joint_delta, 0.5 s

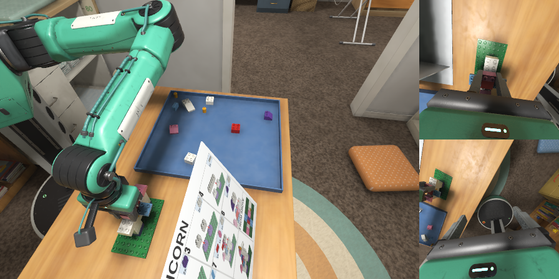R joints 114 16 -88 95 -66 96 -99, 498 10 1102, 0 0 -100, 0 -100 0, 110. L joints 105 50 -113 100 99 -78 7, 589 288 888, -1 -1 -100, -63 -78 1, 31. Torso joints 543. Base. Camera 865 385 1398, -57 29 -77, 49 87 -3

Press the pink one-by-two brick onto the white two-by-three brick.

L499504502507494505509490 B500500500
